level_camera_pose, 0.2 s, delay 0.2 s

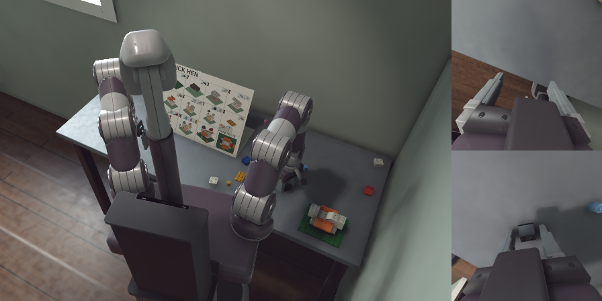R 245 1232 896, 0 100 0, 84 0 55, 53. L -372 1153 1048, 0 100 0, 97 0 -24, 94. Base. Camera 1252, 0 75 66, 100 0 0
R561808474500600500584500555053 L407788512500600500597500476094 B500500500

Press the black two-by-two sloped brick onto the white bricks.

R561808474500600500584500555013
